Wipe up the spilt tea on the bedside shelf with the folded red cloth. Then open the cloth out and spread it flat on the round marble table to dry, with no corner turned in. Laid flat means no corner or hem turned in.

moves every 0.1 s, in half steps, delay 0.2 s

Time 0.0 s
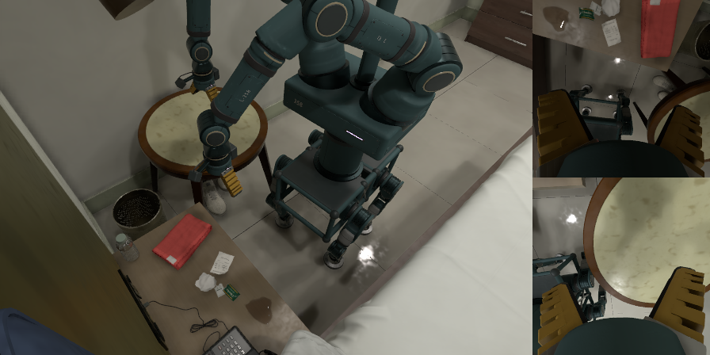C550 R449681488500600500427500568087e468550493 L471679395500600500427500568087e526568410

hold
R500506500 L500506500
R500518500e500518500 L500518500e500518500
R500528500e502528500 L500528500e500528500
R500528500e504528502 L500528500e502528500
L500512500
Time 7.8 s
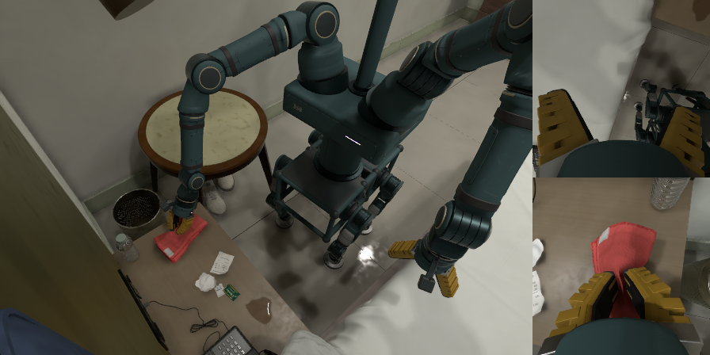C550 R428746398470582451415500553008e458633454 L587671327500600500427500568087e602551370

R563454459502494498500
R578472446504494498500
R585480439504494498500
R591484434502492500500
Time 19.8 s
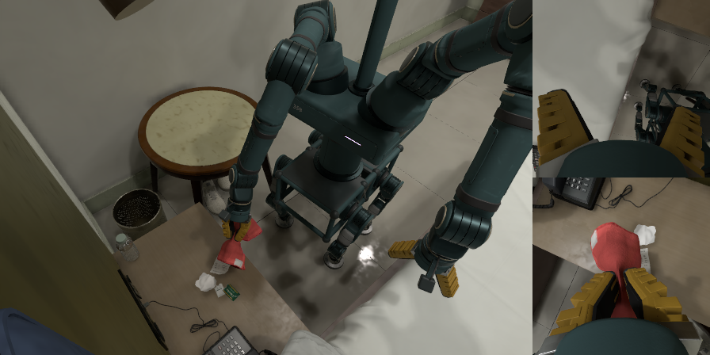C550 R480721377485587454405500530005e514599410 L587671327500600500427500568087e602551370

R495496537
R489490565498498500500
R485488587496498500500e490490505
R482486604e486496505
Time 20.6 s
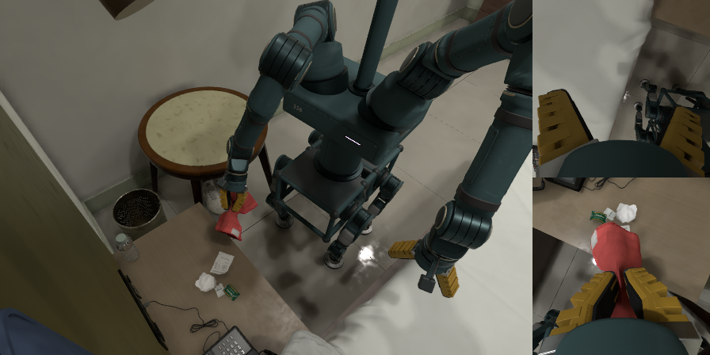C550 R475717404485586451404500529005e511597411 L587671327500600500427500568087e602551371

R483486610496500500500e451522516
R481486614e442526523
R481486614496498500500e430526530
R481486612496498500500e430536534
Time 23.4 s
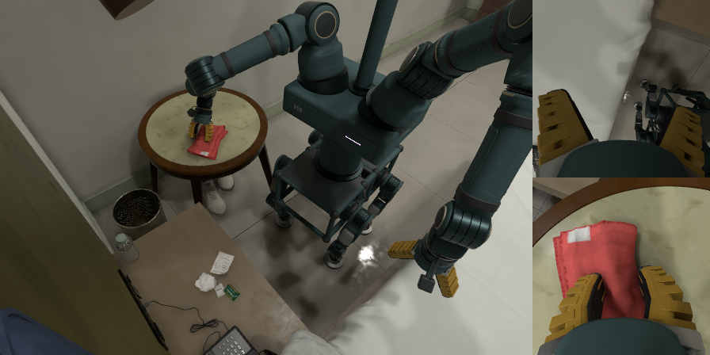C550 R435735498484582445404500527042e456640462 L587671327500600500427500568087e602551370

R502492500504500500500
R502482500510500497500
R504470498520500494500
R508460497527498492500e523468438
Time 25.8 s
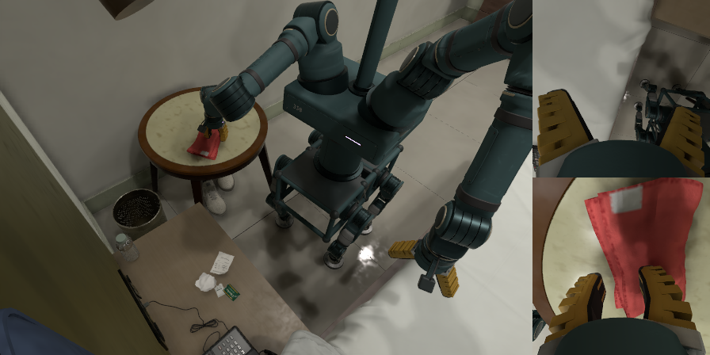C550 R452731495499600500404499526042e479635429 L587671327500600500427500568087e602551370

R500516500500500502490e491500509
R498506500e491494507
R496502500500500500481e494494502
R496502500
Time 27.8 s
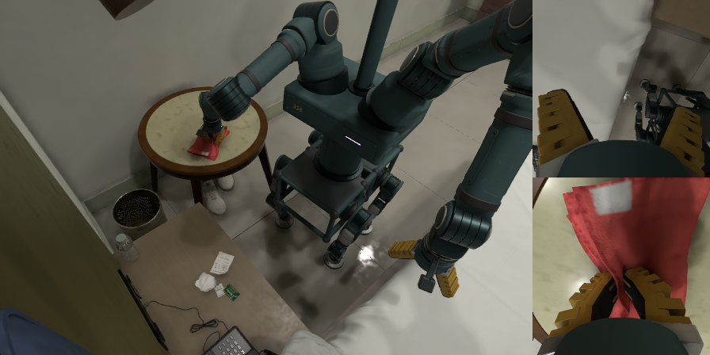C550 R450736496499600500404499526005e476638433 L587671327500600500427500568087e602551370

R490466503
R492468503e500480494
R494478502
R496490500
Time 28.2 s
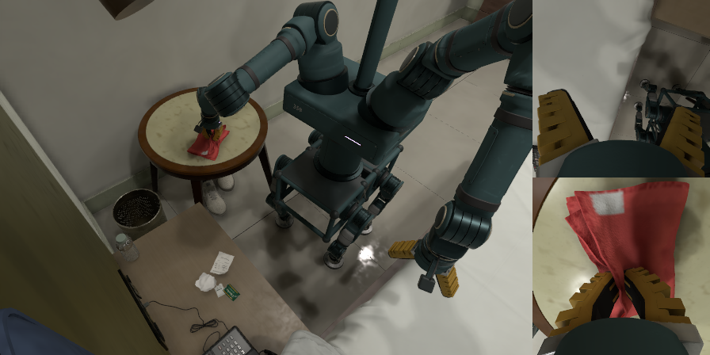C550 R448731497499600500404499526005e475634432 L587671327500600500427500568087e602551370

hold
R500500500
hold
hold
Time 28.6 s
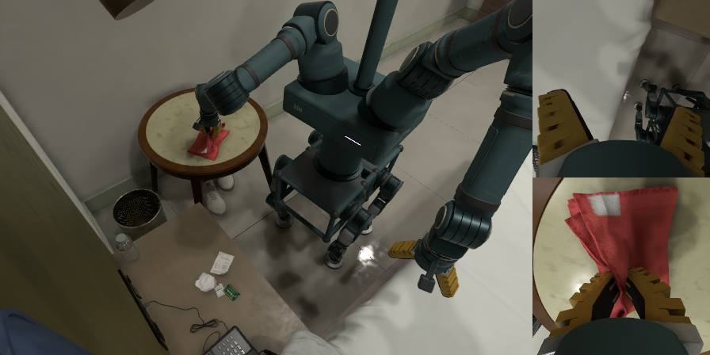C550 R447729497499600500404499526005e475633432 L587671327500600500427500568087e602551370

R498498500
R490492503
R476482506500500498500
R453470512
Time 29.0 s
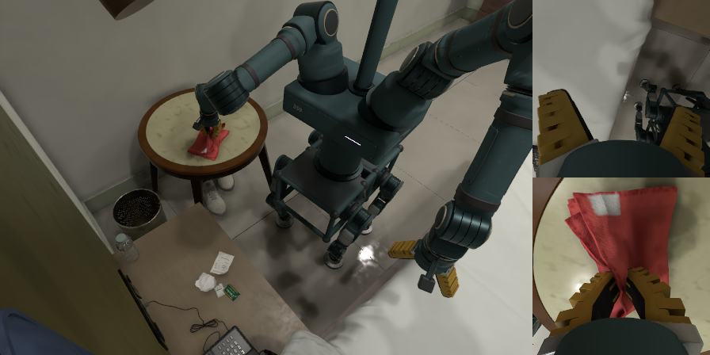C550 R447728497499600500404499526005e475633432 L587671327500600500427500568087e602551370

R431464518e470480526
R414472525e465492537
R406488528e460506549
R402510528e458520558
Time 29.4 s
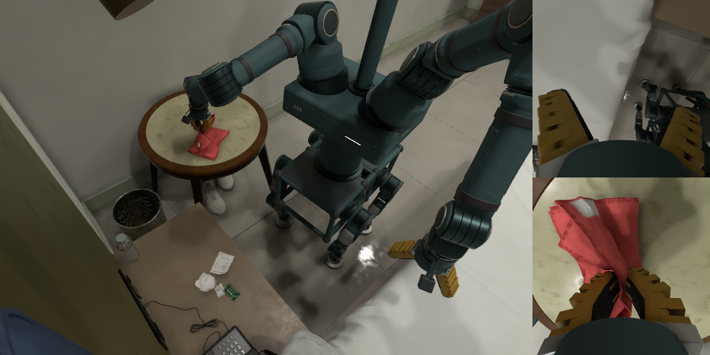C550 R436722500500600500404500526005e471629436 L587671327500600500427500568087e602551370

R406532526e463532561
R423554520500500500500e469546563
R441562515e480552556
R463556511
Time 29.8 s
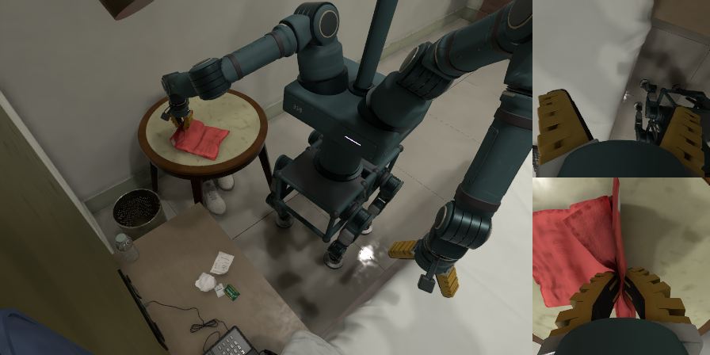C550 R416726505500600500404500526005e462632447 L587671327500600500427500568087e602551371

R480542506500500502537
R494522500
hold
R500502498
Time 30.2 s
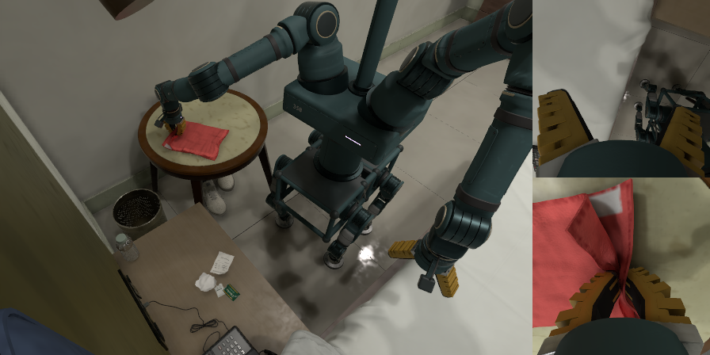C550 R409736507500600500404500526005e459641457 L587671327500600500427500568087e602551370

hold
hold
hold
hold
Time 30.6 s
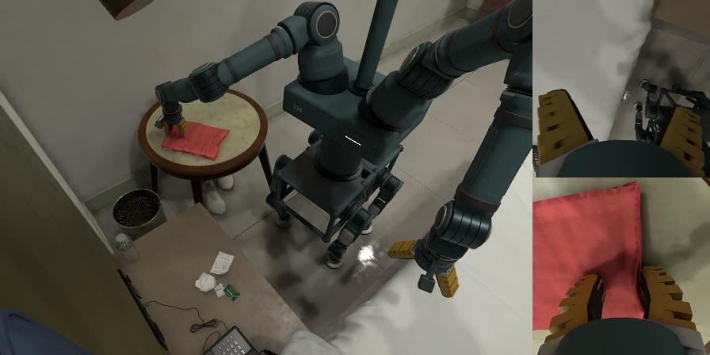C550 R409736507500600500404500526042e459642457 L587671327500600500427500568087e602551370

R500488500500504500500
R502474498500512500500
R505456494500522500500
R513446491500528500500
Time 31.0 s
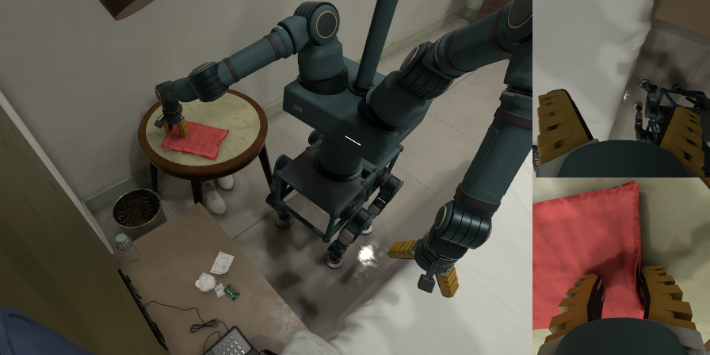C550 R409735507500600500404500528042e459641457 L587671327500600500427500568087e602551370

R519450484500534500500
R524464480500536500500e513474467
R528482476500536498500
R528492474500538498500
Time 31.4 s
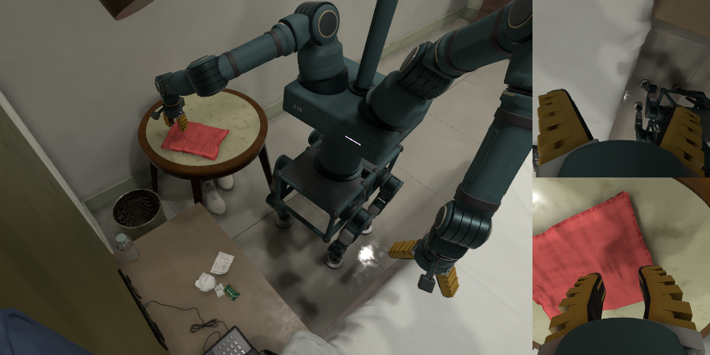C550 R412725504499600500413499549042e460633451 L587671327500600500427500568087e602551370

R530498472500538500500
R530500474500538500500
R530498474500536500500
R530498472500536500500e518486472
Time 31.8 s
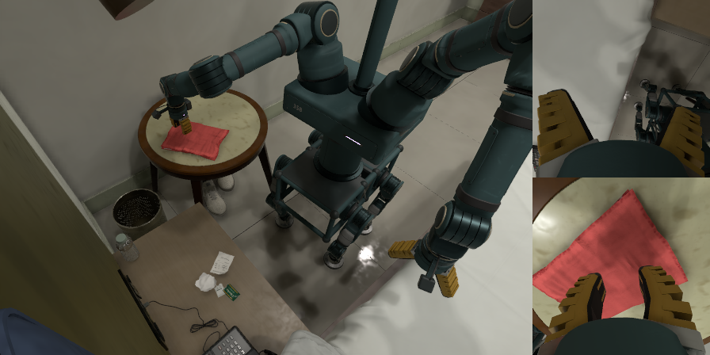C550 R419723499500600500429500570042e464629445 L587671327500600500427500568087e602551370

R532500471500538500500e520490472
R530500474500538500500e518490476
R530498474500536500500e518484476
R532498473500536498500e518488478
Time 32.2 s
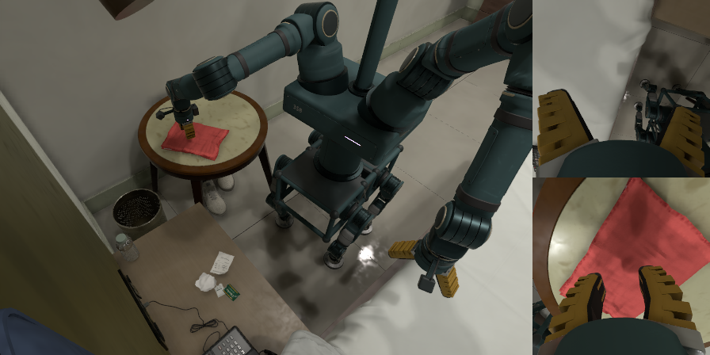C550 R425723493499600500451500587042e467626439 L587671327500600500427500568087e602551371

R530498474500536498500
R530498472500538500500
R530500474500538500500
R530498472500538500500
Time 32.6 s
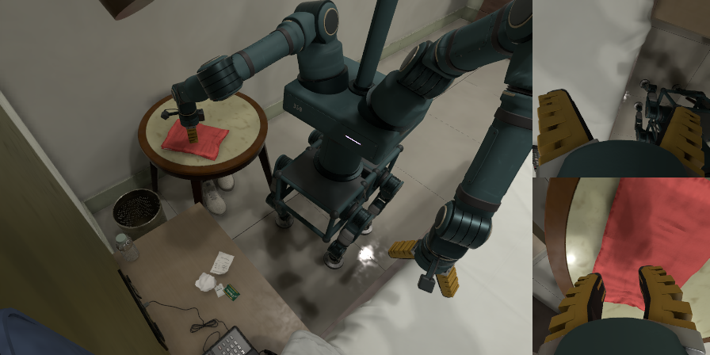C550 R431722487500600500476500597042e471623434 L587671327500600500427500568087e602551370

R530500474500538500500e518482480
R532500471498536500500e520488480
R530498476500534500500
R524496478500532500500
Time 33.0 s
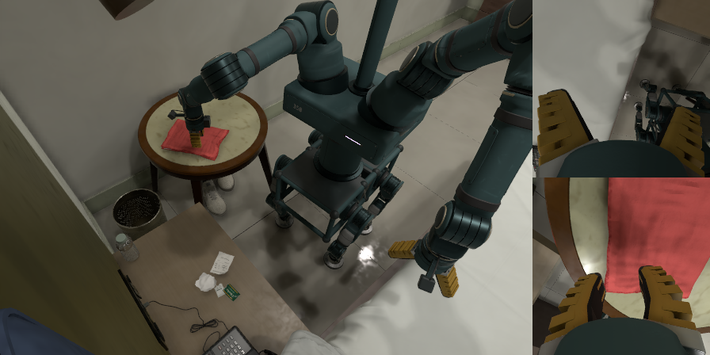C550 R438722482500600500504500600042e475619430 L587671327500600500427500568087e602551370

R518500480500524500500
R511500489500516500500
R506500496
R502500498
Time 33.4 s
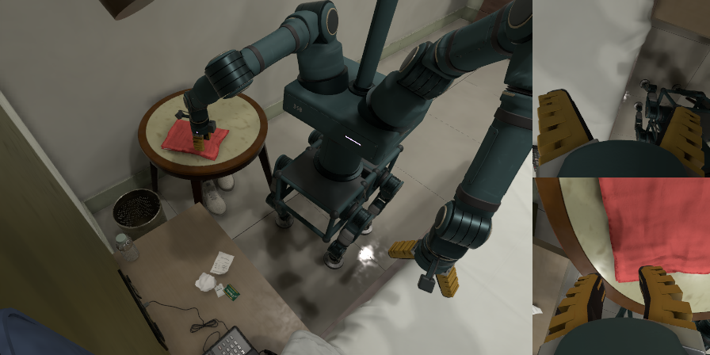C550 R443722477499600500524500597042e478616427 L587671327500600500427500568087e602551370

hold
hold
R506514500500502500500
R510528501500504500500e500522500
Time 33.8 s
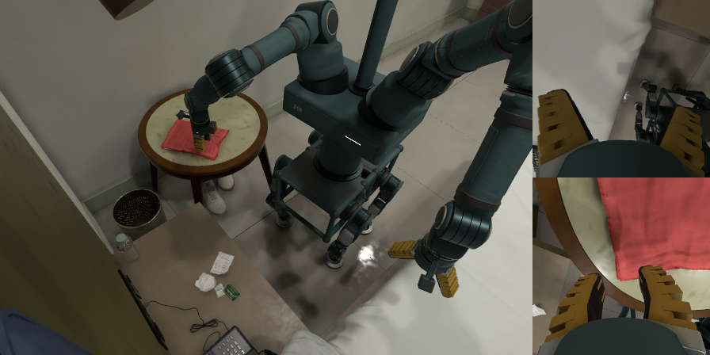C550 R443722477500600500526500597042e479615427 L587671327500600500427500568087e602551370

R512544501500504500500e500540502
R512552501500504500500e500540502
R510550501e496536506
R504540502e498536506
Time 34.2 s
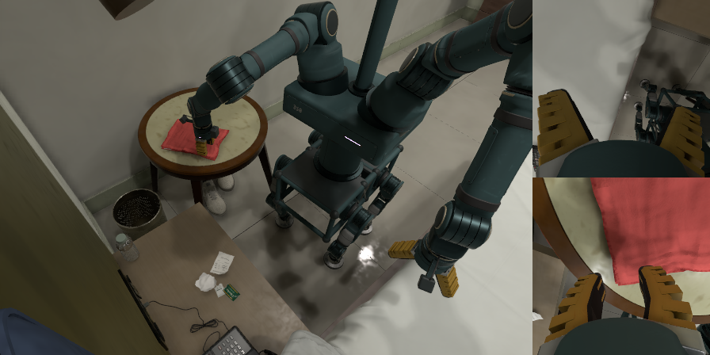C550 R445729477500600500528500596042e479619427 L587671327500600500427500568087e602551371

R500528500
R500518500500500500491
hold
R500502502500500500482
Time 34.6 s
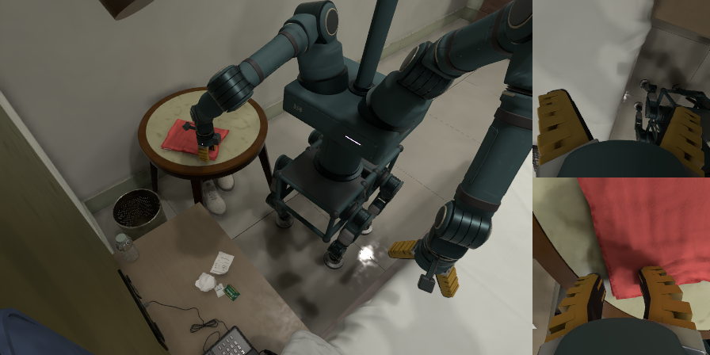C550 R446737477500600500529500596042e478626428 L587671327500600500427500568087e602551370

R500500504
R500502504500500500473
R500502502
R502502502500500500491
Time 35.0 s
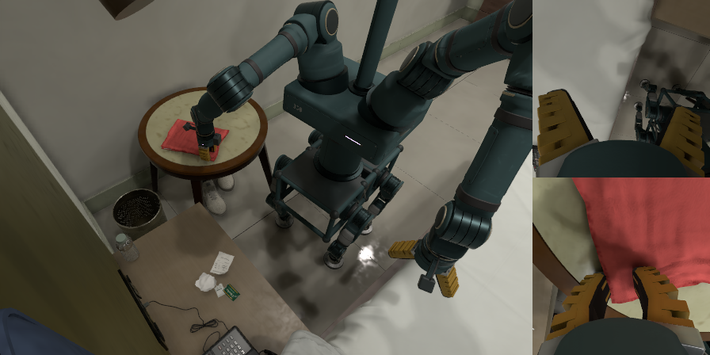C550 R446737478500600500529500596019e478627428 L587671327500600500427500568087e602551370

R502502502498500500491
R500502502498500500497
R500502504
hold
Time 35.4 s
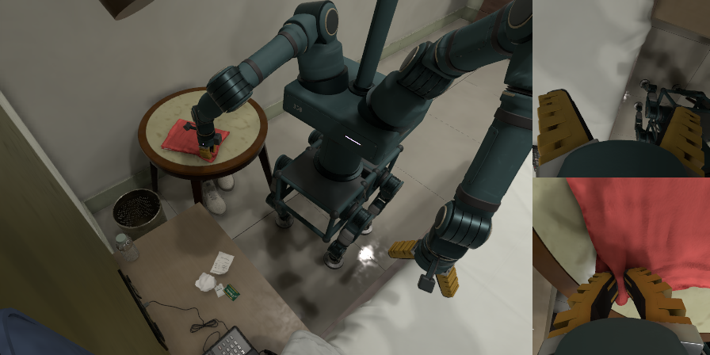C550 R446737478500600500529500596009e478627429 L587671327500600500427500568087e602551370

hold
R500502502
R500502504
R502502504
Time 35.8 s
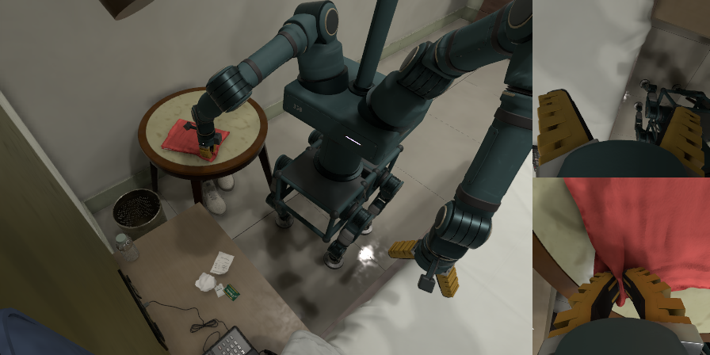C550 R446737479500600500529500596006e477628429 L587671327500600500427500568087e602551370

R502502504500500500490
hold
R502492504
R503482510
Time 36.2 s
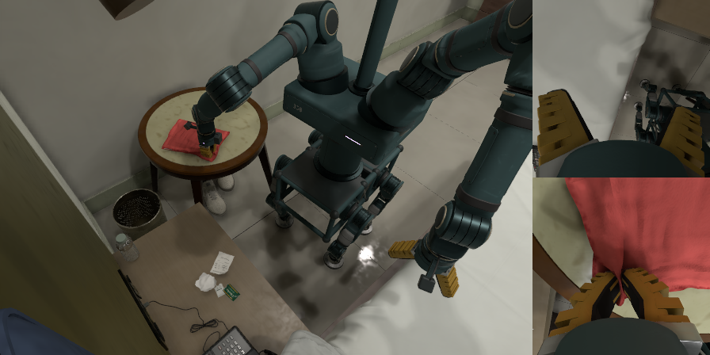C550 R447737479500600499529501596002e477628429 L587671327500600500427500568087e602551370

R503466516e500478496
R506456520e500472496
R507460517e500472496
R503472512e500482498
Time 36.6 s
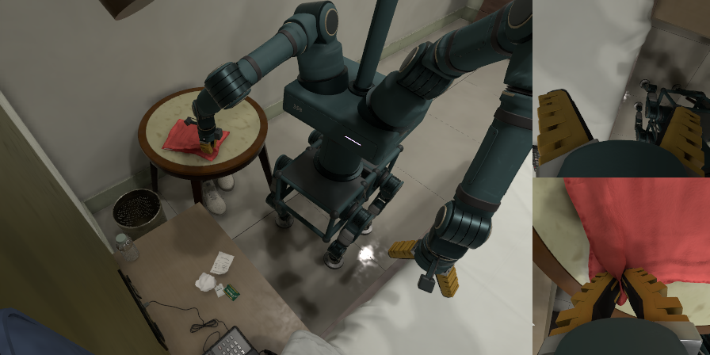C550 R447732482500600500529500596002e477625429 L587671327500600500427500568087e602551370

R502486506
hold
hold
hold
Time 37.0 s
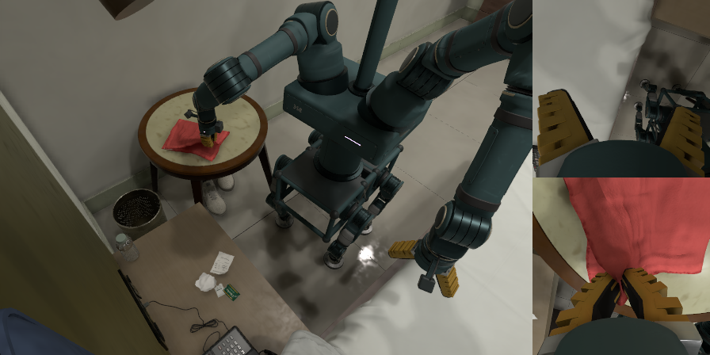C550 R448727484500600500529501596002e477621429 L587671327500600500427500568087e602551371

hold
hold
hold
hold
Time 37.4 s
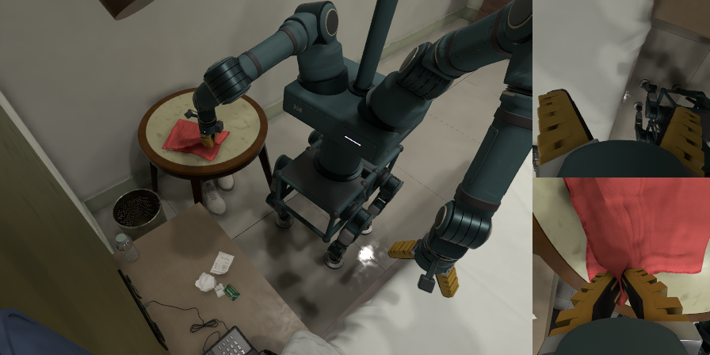C550 R448727484500600500529500596002e477621429 L587671327500600500427500568087e602551371

hold
hold
R500486504496500500500
R503470512492500503500
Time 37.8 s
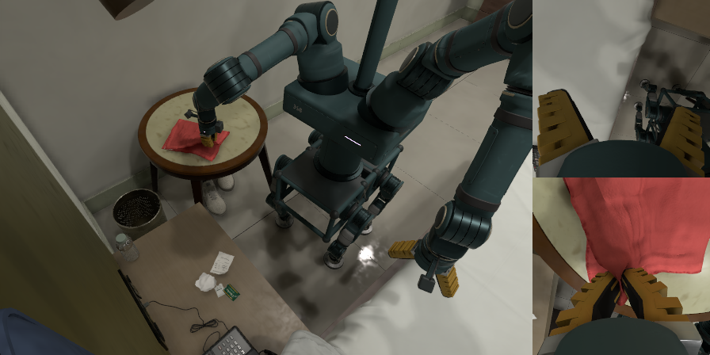C550 R448727484500600500529500596002e477621429 L587671327500600500427500568087e602551371

R509450531486502505500e478470520
R514436549480500506500e465468533
R522438570478500506500e450472552
R525446586480500506500e439484569
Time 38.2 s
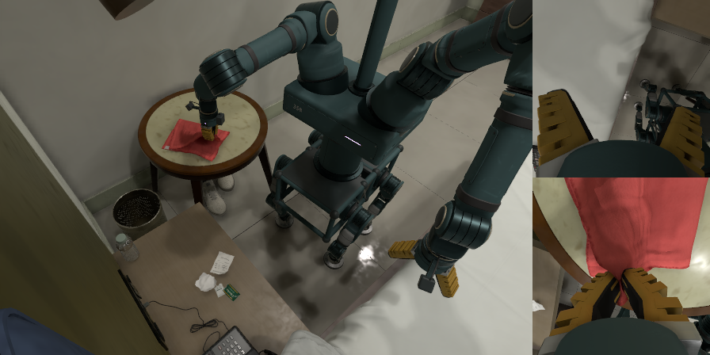C550 R450719488497600492530508595002e474617431 L587671327500600500427500568087e602551371

R530458596484500505500e436500583
R530470600488500503500e439512589
R535484606492500501500e443528593
R533496608e451538592
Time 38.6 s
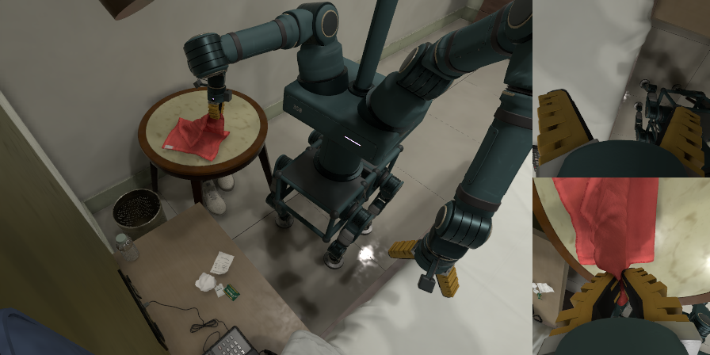C550 R455709506493598479529522593002e463613444 L587671327500600500427500568087e602551371

R533510606504500500500e463548587
R532522602510500497500e472548580
R532536600514500495500e482560574
R530548596516500495500e491570565
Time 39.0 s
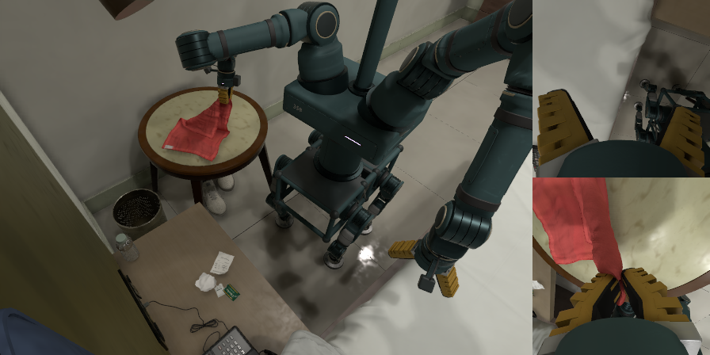C550 R462708528493597479529522593002e453620463 L587671327500600500427500568087e602551370

R527560586518500495500e500574550
R522570574520500494500e508572544
R519580561518500497500e513572533
R514582545516500497500e516566525
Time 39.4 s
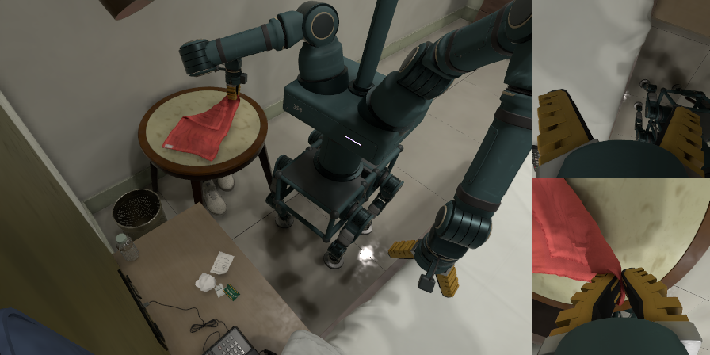C550 R468720548497599490529511595002e450634477 L587671327500600500427500568087e602551370

R508566527512500497500e515550513
R503546514508500497540e512532505
R502522506504502500540e506516502
R500506500502502500540
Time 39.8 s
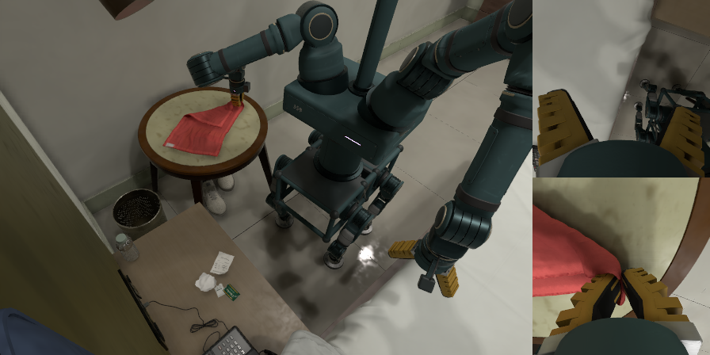C550 R470735557500600499529501596002e453648483 L587671327500600500427500568087e602551371

R500502498500500500540
R498500498500498500533
R500500500
hold
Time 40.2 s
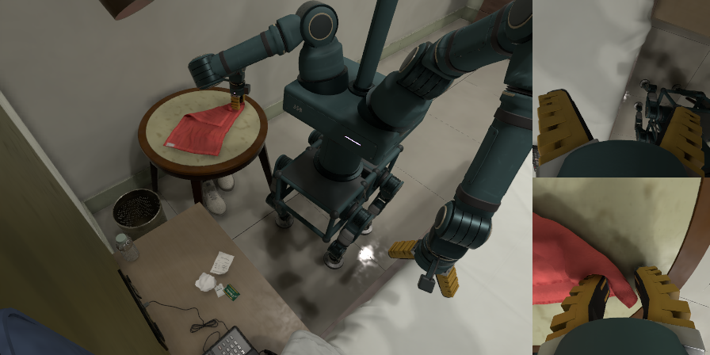C550 R471736557500600500530500596042e454650483 L587671327500600500427500568087e602551371

hold
R498486498500498500500
R498468496500494500500
R491450485500486500500e494472474
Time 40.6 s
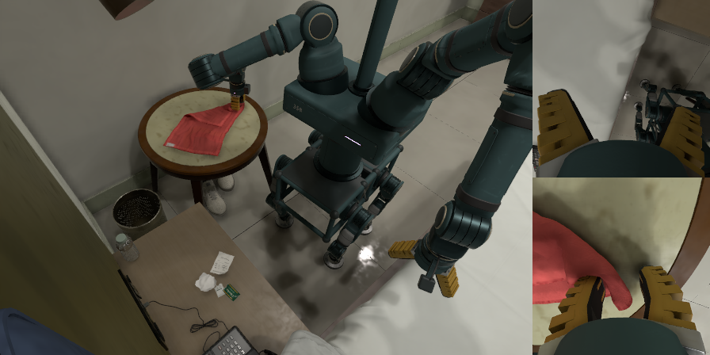C550 R471736557500600500529500596043e454650483 L587671327500600500427500568087e602551371

R484440473500478500500e499470458
R472448456500472500500e503468442
R465466443500466500500e511474433
R460482433500464500500e518482428
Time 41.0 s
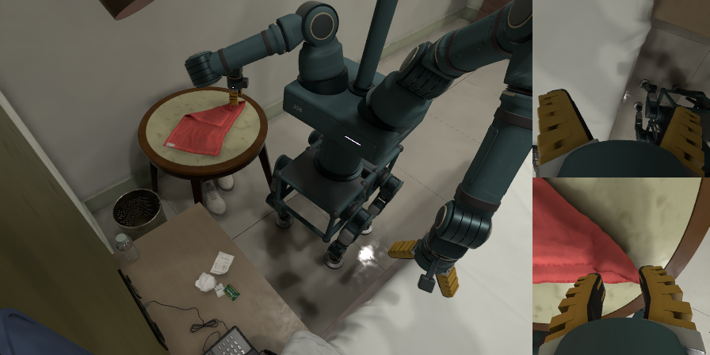C550 R468725553500600500517500599043e453644478 L587671327500600500427500568087e602551371

R458488431500462500500e524488428
R456492429498462500500e526488430
R456492431498464500500e527486436
R459492435500464500500e527484440
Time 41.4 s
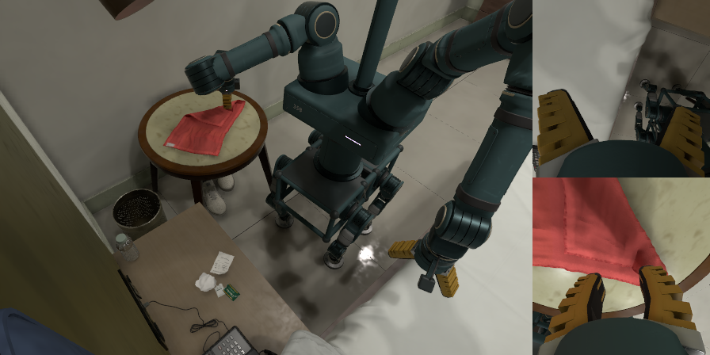C550 R460721539500600500490500600043e456640463 L587671327500600500427500568087e602551370

R463492439500466500500e528488446
R472496454500476500500
R481498469500484500500
R491498487500492500500
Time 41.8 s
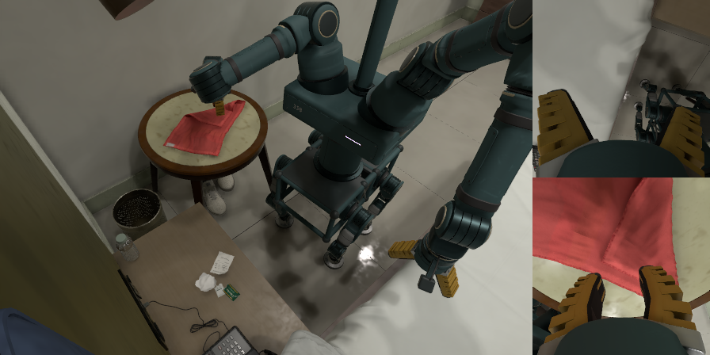C550 R451720525500600500466500594043e462637450 L587671327500600500427500568087e602551370

hold
R500500500
hold
R500502500500500500505
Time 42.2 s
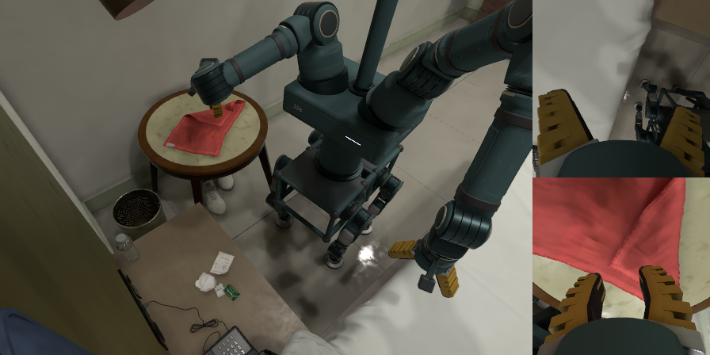C550 R450719523500600500461500592043e464636447 L587671327500600500427500568087e602551370

R504510500500498500500
R508524497500494500500
R512538495500492500500
R514550495500490500500e512538501
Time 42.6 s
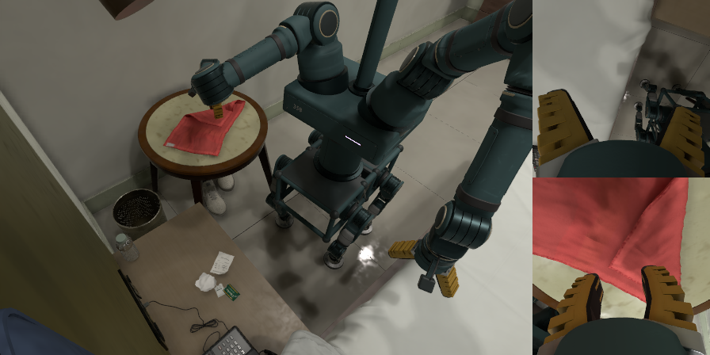C550 R450721522500600500460500592049e464636447 L587671327500600500427500568087e602551370

R512552495500490500500
R508548497e501520510
R504538500500496500500e491504515
R502530500e491502515
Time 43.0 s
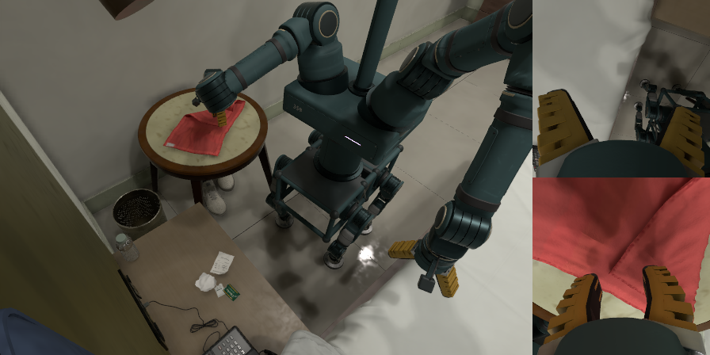C550 R453731521500600500454500589049e466643447 L587671327500600500427500568087e602551370

R500520498e495502508
R500512500500500500488
R500506502
R498502502500500500490
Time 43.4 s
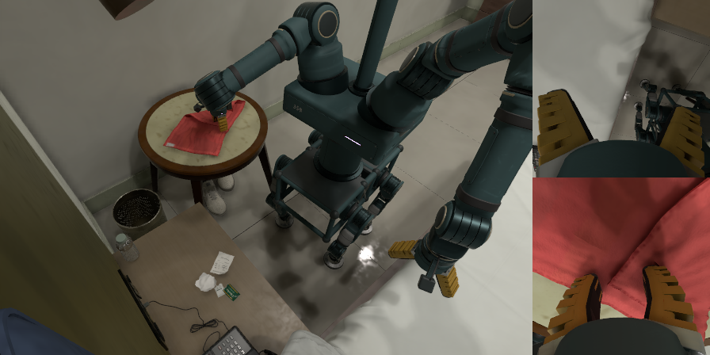C550 R453737521500600500453500588049e464644450 L587671327500600500427500568087e602551371

R498500504
R498500504500500500490
R498502504500500500490
R498502502500500500490
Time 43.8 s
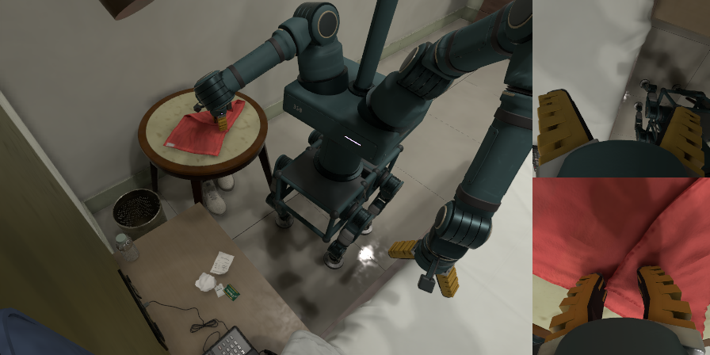C550 R453737522500600500453500588041e464644450 L587671327500600500427500568087e602551371

R498502502500500500490
R498502502498500500490
R498502502498500500490
R498504502500500500490
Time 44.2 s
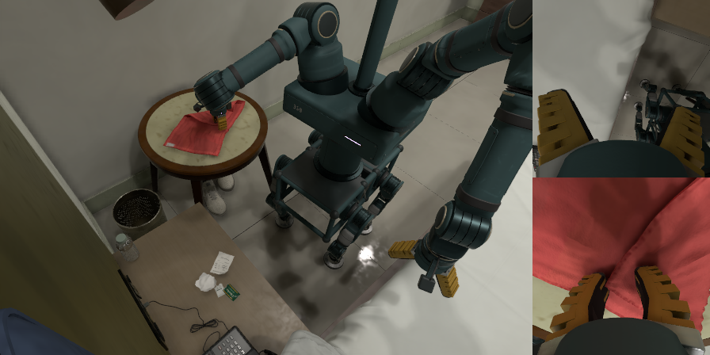C550 R452737523500600501453499588033e464644451 L587671327500600500427500568087e602551371

R498504502500500500490
R498502502500500500490
R498502502500500500490
R500504500500500500490
